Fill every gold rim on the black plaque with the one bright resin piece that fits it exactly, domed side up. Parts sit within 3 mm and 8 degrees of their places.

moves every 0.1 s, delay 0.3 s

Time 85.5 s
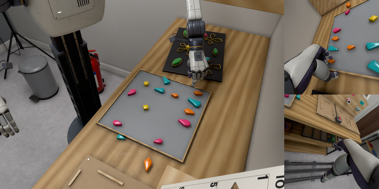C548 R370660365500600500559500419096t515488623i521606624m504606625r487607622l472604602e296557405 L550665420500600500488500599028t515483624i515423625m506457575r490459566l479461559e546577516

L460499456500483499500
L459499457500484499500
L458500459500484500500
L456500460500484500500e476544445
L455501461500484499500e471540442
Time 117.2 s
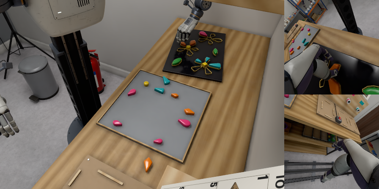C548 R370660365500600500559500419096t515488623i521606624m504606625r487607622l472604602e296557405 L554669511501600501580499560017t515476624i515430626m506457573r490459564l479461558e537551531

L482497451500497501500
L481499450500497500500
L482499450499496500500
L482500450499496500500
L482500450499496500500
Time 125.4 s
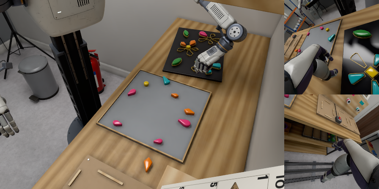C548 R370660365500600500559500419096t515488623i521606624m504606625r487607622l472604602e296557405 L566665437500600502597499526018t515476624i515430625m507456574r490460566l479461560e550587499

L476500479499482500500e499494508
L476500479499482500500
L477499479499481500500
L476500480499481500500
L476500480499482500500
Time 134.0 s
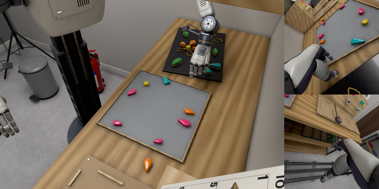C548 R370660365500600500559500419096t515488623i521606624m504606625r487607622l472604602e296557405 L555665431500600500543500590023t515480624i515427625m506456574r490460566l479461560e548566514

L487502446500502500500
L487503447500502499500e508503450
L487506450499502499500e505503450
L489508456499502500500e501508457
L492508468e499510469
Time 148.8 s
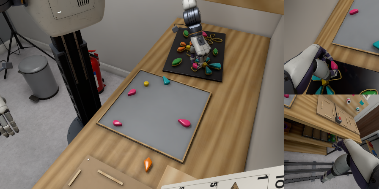C548 R370660365500600500559500419096t515488623i521606624m504606625r487607622l472604602e296557405 L562664450500600500454500589018t515476625i515432625m507455563r490458556l478458551e536562533

L514500526500480499500e489500509
L513500526500480499500e491499508
L512500525500480500500e492499507
L512500524500480500500
L512500523500480500500e495499505
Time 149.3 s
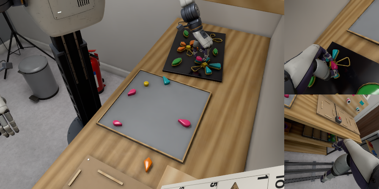C548 R370660365500600500559500419096t515488623i521606624m504606625r487607622l472604602e296557405 L569664464500600500426500567018t515476625i515432625m507455563r490458556l478458551e530561539

L512500523501480500500e498497502
L512500523501481500500e498498501
L512500522500481500500
L511500522500480500500
L510500521500480500500
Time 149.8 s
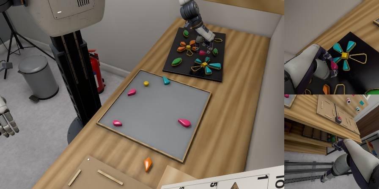C548 R370660365500600500559500419096t515488623i521606624m504606625r487607622l472604602e296557405 L576664477500600500407500536018t515476625i515432625m507455563r490458556l478458551e527561542

L510500520501480500500e504498498
L510500520501480500500e506497496
L510500519501480500500e505499497
L510500518500481499500e504502498
L509500516500482499500
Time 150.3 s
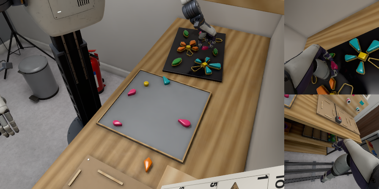C548 R370660365500600500559500419096t515488623i521606624m504606625r487607622l472604602e296557405 L582664488500600500400500502018t515476625i515432625m507455563r490458556l478458551e526561543

L506500511500488500500
L502500504
hold
hold
L503500507501492500500
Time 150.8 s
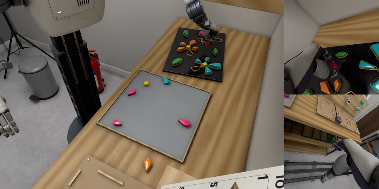C548 R370660365500600500559500419096t515488623i521606624m504606625r487607622l472604602e296557405 L586664496500600500404500471018t515476625i515432625m507455563r490458556l478458551e528561541

L507500514500484500500
L509500516500480500500
L508500515500480500500
L508500515500480500500
L508500515500480500500
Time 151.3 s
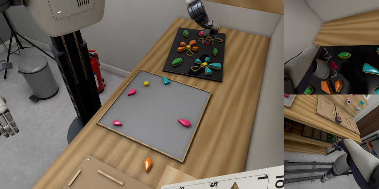C548 R370660365500600500559500419096t515488623i521606624m504606625r487607622l472604602e296557405 L588664499500600500408500461018t515476625i515432625m507455563r490458556l478458551e528561541

L507500514501480500500
L507500513501480500500
L507500513500481500500
L507500512500481500500
L506500512500480500500
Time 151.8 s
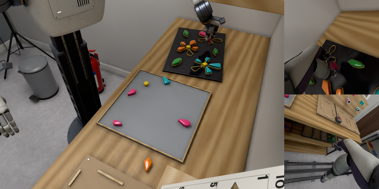C548 R370660365500600500559500419096t515488623i521606624m504606625r487607622l472604602e296557405 L592664507500600500428500431018t515476625i515432625m507455563r490458556l478458551e532562537

L505500511501480500500
L505501511501480500500
L505503509500480500500
L505506509500480500500
L504508507500481500500
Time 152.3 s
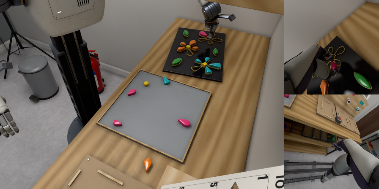C548 R370660365500600500559500419096t515488623i521606624m504606625r487607622l472604602e296557405 L595664513500600500456500410018t515476625i515432625m507455563r490458556l478458551e536563533

L503508505500484500500
L502507503500487500500
L500505502
L500502501500497501500
hold
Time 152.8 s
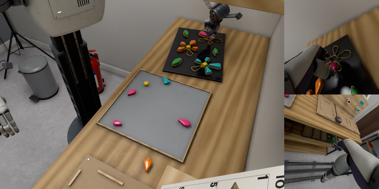C548 R370660365500600500559500419096t515488623i521606624m504606625r487607622l472604602e296557405 L597667517500600500488500401018t515476625i515432625m507455563r490458556l478458551e542564525

L500499499500500500500
hold
L500500500
L500503500
L500508501
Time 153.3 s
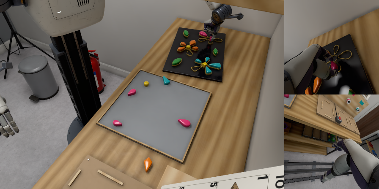C548 R370660365500600500559500419096t515488623i521606624m504606625r487607622l472604602e296557405 L597668517500600500495500400018t515476625i515432625m507455563r490458556l478458551e544564523

L501510500500501499500
L501509500
L500507500
L500505500
L500504499
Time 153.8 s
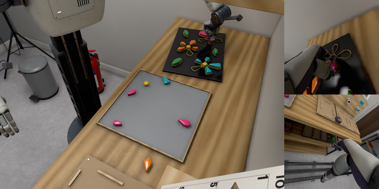C548 R370660365500600500559500419096t515488623i521606624m504606625r487607622l472604602e296557405 L598671517500600500495500400018t515476625i515432625m507455563r490458556l478458551e545565521

L500503499
L500502499t500495499i501504499
Lt500501500i500501500
Lt500503500i500498500
Lt500505500i500496500
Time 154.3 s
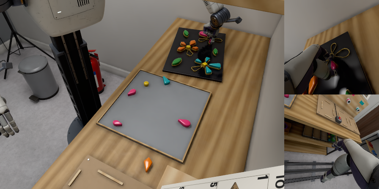C548 R370660365500600500559500419096t515488623i521606624m504606625r487607622l472604602e296557405 L598673517501600500494500400018t515476625i515432625m507455563r490458556l478458551e546566519

Lt500506500i500494500m500501503r500501502l500501501
Lt500503500i500493500m500501507r500503503l501502505
Li500493501m500502507r500502506l500501504
L500501501i500493501m500501507l501502506
L500498502i500492501m499500505r500500503
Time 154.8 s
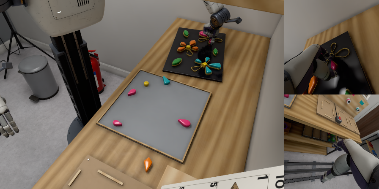C548 R370660365500600500559500419096t515488623i521606624m504606625r487607622l472604602e296557405 L598673517501600500494500400023t515480625i515430625m507455563r490458556l478458551e546566519

L500494502r500500502l501501504
L498488499500503501500m500499502r500500502
L493484492499508501500i500502500r500500502
L485483483500514500500t501497500i500505500m500500501r500500503l500500501
L476487473500518500500
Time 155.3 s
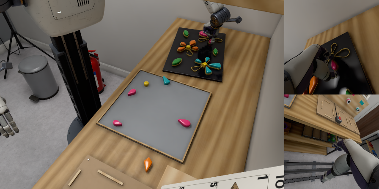C548 R370660365500600500559500419096t515488623i521606624m504606625r487607622l472604602e296557405 L598672517501600500494500400027t514482625i515422626m506457573r490460562l479461558e545565520

L469492464500520500500i500502500
L465496460500520500500t500494499i500506499m500500499r500499499l500500499
L462498458500520500500t499500500i500501500m501500500r500499500l501500500
L461500459500520500500t500496499i500505499m500500499
L460500459500520500500t500502500i499500500m500500501r500500501l500500501
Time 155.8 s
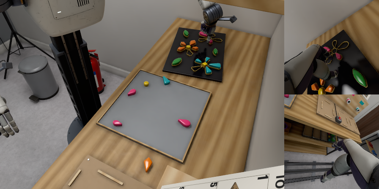C548 R370660365500600500559500419096t515488623i521606624m504606625r487607622l472604602e296557405 L588665507500600500470500405023t515479625i515425626m506457574r490460566l479461560e539563529

L459501459500520501500
L459501459499520501500i500499500
L460501461500520501500
L460500461500520500500
L459500461500520500500
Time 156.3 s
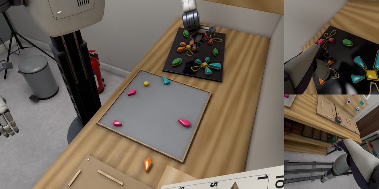C548 R370660365500600500559500419096t515488623i521606624m504606625r487607622l472604602e296557405 L568665486500600500438501421019t515477624i515428625m506457574r490460566l479461560e541563527

L457501461500521501500
L457501462500521501500
L457500463499520500500e513522465
L457500463499520500500e510527462
L457500464500520501500e508528458
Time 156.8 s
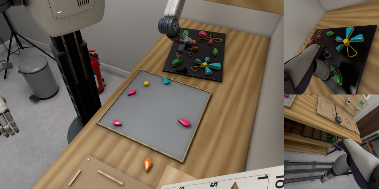C548 R370660365500600500559500419096t515488623i521606624m504606625r487607622l472604602e296557405 L546665466500600501414501448021t515478624i515428625m506457574r490460566l479461560e548569515

L456501463500520501500e507528451
L456501464500520500500e503529447
L456503465500520500500e498530445
L457505467500520500500e494529447
L460507469500520500500e491526451
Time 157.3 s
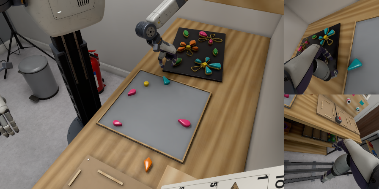C548 R370660365500600500559500419096t515488623i521606624m504606625r487607622l472604602e296557405 L524665448500600500402500482021t515478624i515428625m506457574r490460566l479461560e553582493

L468508476500519500500e490519462
L478508483500516501500e493510475
L487506491500511501500e496504486
hold
hold
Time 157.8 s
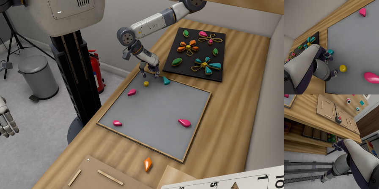C548 R370660365500600500559500419096t515488623i521606624m504606625r487607622l472604602e296557405 L503667432501600500401500517021t515478624i515428625m506457574r490460566l479461560e549595468

L500500500
hold
L500501499
L501507499
L501512500t500496500i500504500e496508505
L500513500
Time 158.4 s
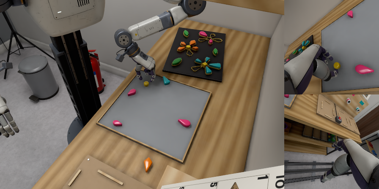C548 R370660365500600500559500419096t515488623i521606624m504606625r487607622l472604602e296557405 L499669430500600500404500526021t515478624i515428625m506457574r490460566l479461560e548597464

L500511500t500496500
L500507500t500497500i500504500
Lt500497500
L500501500t500497500i500504500
Lt500497500i500504500
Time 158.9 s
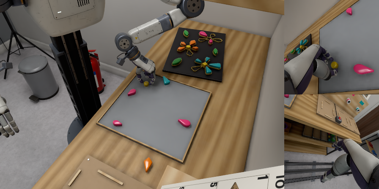C548 R370660365500600500559500419096t515488623i521606624m504606625r487607622l472604602e296557405 L500674429500600500404500526015t515474624i515431625m506457574r490460566l479461560e547599466

Lt500499500i500504500
L500499500t500498499i500502499m500500499l500500499
L500494500t501493498i501506498m500500497r500500497l500500498
L501488501t501492498i501507498l501500497
L505481504500497500500m500500497
L511479509500494500500m500500497r500500497l501499497
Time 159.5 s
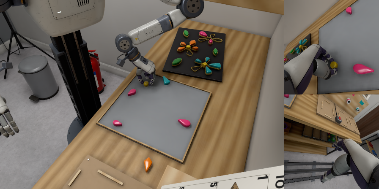C548 R370660365500600500559500419096t515488623i521606624m504606625r487607622l472604602e296557405 L500674429500600500404500526011t515472624i515435626m506457574r490460566l478461560e547600466

L522482518499492500500m500500497e510479527
L532487526500491500500t500492498m500500497r500500497l501500498e511472540
L538492532500490500500m500500497r499500497l500500498e507472558
L540496535500490500500e500473566
L541498537500490499500m500500497r500499497l500500498e496470565
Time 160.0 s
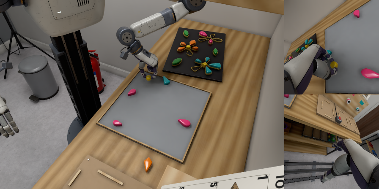C548 R370660365500600500559500419096t515488623i521606624m504606625r487607622l472604602e296557405 L504666433500600500402500520010t516471624i516436625m506456570r491460562l479460556e550594472

L541499537500490499500i501507498m500500497l500499498e492467559
L541500537500490500500
L540500537500490500500m500499498r499499498
L540500538500490500500
L540500538500490500500m500499499r499499499l500499499
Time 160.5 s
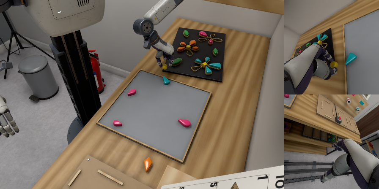C548 R370660365500600500559500419096t515488623i521606624m504606625r487607622l472604602e296557405 L525664450500600500400500502010t515471624i516436625m507456565r490459558l479460553e551578503

L540499538500490499500
L539499539500490499500
L538500539500491500500
L538500540500490500500e479486524
L537499540500490500500
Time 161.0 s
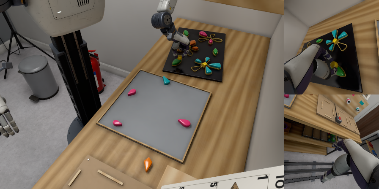C548 R370660365500600500559500419096t515488623i521606624m504606625r487607622l472604602e296557405 L546664469500600500401500484010t515471624i516436625m507455563r490458556l478458551e541564526

L537500540500490500500
L537500541500490500500
L537500541500490499500
L536499541500490499500
L535500541501490500500
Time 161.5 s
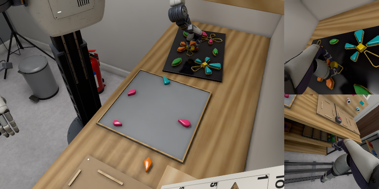C548 R370660365500600500559500419096t515488623i521606624m504606625r487607622l472604602e296557405 L566664490499600500406499467010t515471624i516436625m507455563r490458556l478458551e531556538

L534501542501490500500e497500503
L534503541500490499500
L532505540500490499500
L528508535500491500500
L520508526501492500500
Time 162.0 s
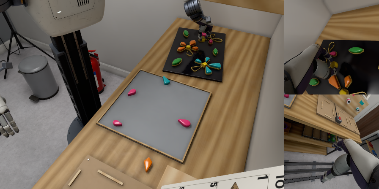C548 R370660365500600500559500419096t515488623i521606624m504606625r487607622l472604602e296557405 L585664511499600500413500451010t515471624i516436625m507455563r490458556l478458551e528554541

L513507516501494500500
L506504508500496499500
hold
hold
hold
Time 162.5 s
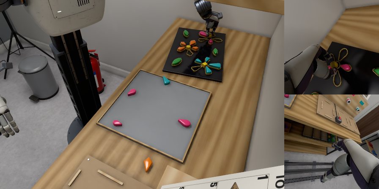C548 R370660365500600500559500419096t515488623i521606624m504606625r487607622l472604602e296557405 L597668526500600500421500438010t515471624i516436625m507455563r490458556l478458551e532556538

hold
L501505500500498501500
L501510501500495501500
L500511501500496501500
L500509500
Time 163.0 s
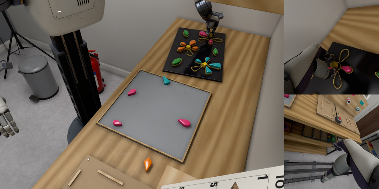C548 R370660365500600500559500419096t515488623i521606624m504606625r487607622l472604602e296557405 L598668527500600500422500437010t515471624i516436625m507455563r490458556l478458551e532556537

L500506500
L500505500
L500504500
L500503500t501495499i501506499r500499500
Lt500498500i500502500
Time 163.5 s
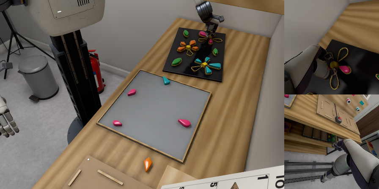C548 R370660365500600500559500419096t515488623i521606624m504606625r487607622l472604602e296557405 L598673527499600500425499434010t515471624i516436625m507455563r490458556l478458551e535558534

Lt500501500i500499500r500501500
Lt500503500i500496500r500501500
Lt500503500
hold
Lt500503500
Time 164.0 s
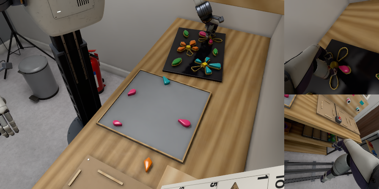C548 R370660365500600500559500419096t515488623i521606624m504606625r487607622l472604602e296557405 L598673527499600500425499434011t515472624i516436625m507455563r490458556l478458551e536559533

Li500495501
L500501500t500504501
L500497500i499494501
L500491499i499494501
L499485494500499500500t501500500m500500501
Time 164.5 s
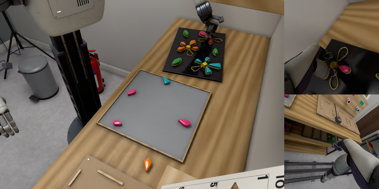C548 R370660365500600500559500419096t515488623i521606624m504606625r487607622l472604602e296557405 L598673527499600500425499434013t515473623i516435624m507455563r490458556l478458551e536559533

L495482486500498500500t500504500i500496500m500501505r500502503l500501501
L490485472500497500500m500500506r500501506l501502505
L486489460500497500500m500500506l500502504
L483494451500497500500m500500506r500500504
L482497448500497500500r500500502l501501503
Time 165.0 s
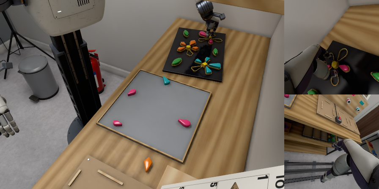C548 R370660365500600500559500419096t515488623i521606624m504606625r487607622l472604602e296557405 L597667523499600500426499432021t515477624i515428625m507456566r490460558l478459552e533557536

L481500446500497500500m500501504r500500502l501501503
L481500446500497500500r500500502
L481500445500497500500r500500502l500500502
L481501446500497500500r500500502
L481501446500497500500
